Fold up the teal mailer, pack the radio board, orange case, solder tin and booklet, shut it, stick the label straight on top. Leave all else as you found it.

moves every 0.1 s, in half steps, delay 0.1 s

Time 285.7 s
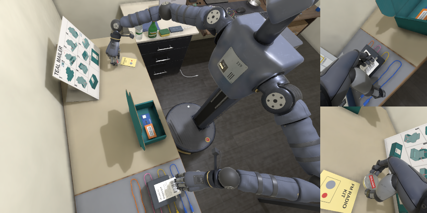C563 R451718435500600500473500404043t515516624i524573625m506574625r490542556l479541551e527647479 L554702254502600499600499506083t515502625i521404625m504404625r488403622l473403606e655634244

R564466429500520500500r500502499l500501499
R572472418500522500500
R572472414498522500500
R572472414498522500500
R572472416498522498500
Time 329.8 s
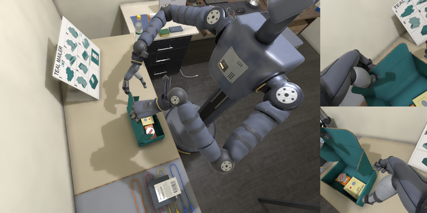C563 R486693364543572446417507445082t515500625i521597626m504596625r488597621l472598606e526651476 L491669318475597496596525515000t517460623i522447626m504451625r488452620l473452609e578658268

R439516488505452495500t500496499i500500499m500501500 L502502502491478531500
R437516488505454495500m500502500 L501504504490474535500t500467482m501511494r500503498l500501499e506526515
R442516485505456497500i500505499 L500504502490476537500i497519491l501502499
R448516482505458497500 L500504502488482537500
R457516475505464497500 L502504502488486537500
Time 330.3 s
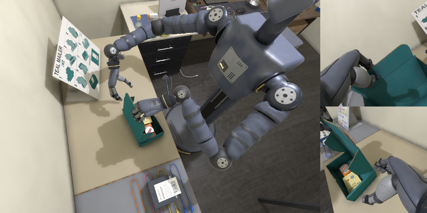C563 R471697362565571472449513415082t515499624i521596625m504595626r488596622l473595607e512657451 L491670318450585481579553529000t517460623i522448626m507450625r488451620l473451609e580665271

R484510459504474499500 L504502503487492541500
R511506443504486501500 L506504503483498544500i497520490m498512493l502502499e524522500
R524502437502494502500 L506508501481500544500
R532502440 L504510501483500544500
R533500457 L500516502483500544500e517518505
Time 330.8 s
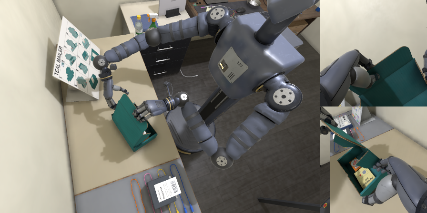C563 R471698348569571486465516408082t515498624i520595626m504596626r488596622l473595607e506655427 L491670318425557467552582522000t517460623i522447626m506450625r488452620l474451609e585672273

R532498477 L498520502486500540500
R522498491 L498520502490502527500
L500522502496502514500
Ri501501499 L500522500
L502522500499500504500
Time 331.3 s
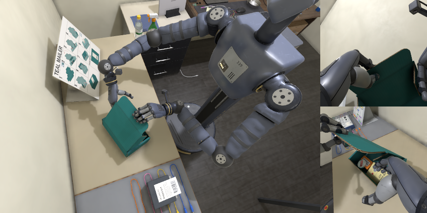C563 R476698344569571486465516408082t515498624i521595626m504595626r488596622l473595607e507657428 L490675318414533462531594513000t516460623i522447626m506450625r488451620l474451609e589676275

R502498500497500504500 L506520503
R506498503497500508500i501502500e501498520 L511518506
R507498505496500510500 L513518506500502502500
R508496503494500509500 L513520506t500473487i497517492m499510495l500501500
R508498501495500507500 L517522507t500489496i499507497m499504498r500501500l499500500
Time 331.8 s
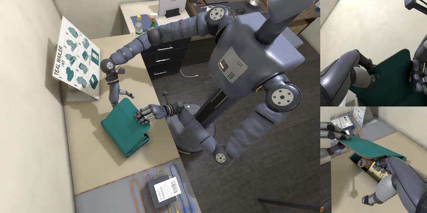C563 R478699344565574484464512408083t515498624i521596625m504595626r488596622l473595607e508657431 L492680319413531462529595512000t516460623i522447626m506450625r488452620l475452609e590678276

R506498501497498508500 L523524510502500498500t500501500i499500500m500499500r500499500l500499500
L519524507502500498500t498502500i497499500m501498500r500497500l500497500
L512520504t499500500i498501500m501500500r500499500l500499500e504502499
Ri500499500 L506520499t499501500i499500499m501500500r500498500l500498500
R500500498 L504518499t500503500i499498499m501498500r500496500l500496500
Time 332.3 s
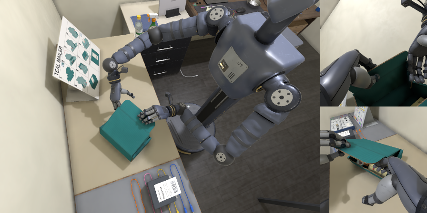C563 R478699345563576483464509407083t515498624i521597625m504595626r488596622l473595607e509658434 L497685321413532462529595513001t517462624i523444627m506447626r488450620l475450609e593680277

Rm500501499 L504516501t499512500i500491497m500485499r500489501l499484501
L504512501t499515501i499482498m499483499r500484502l498479501
L502506500i499483498m498483499l499486501
Li498488498m498491500r500490501l500492500
Li498495499m498498500r500493500l499495499
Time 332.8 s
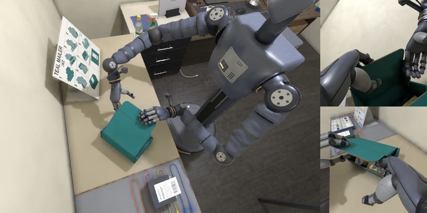C563 R478698344563576483464509407083t515498624i521596625m504596625r488596622l473595607e509658434 L497688321413532462530595513034t515476624i521425624m505429625r488434621l473431610e593681278

Li500503501r500495500
Li500507502m500502500
Li501507502m500503501r500499500
Rm500501500 L502498500i500506501
Rm500501501 Li500505500m500501500r500501500
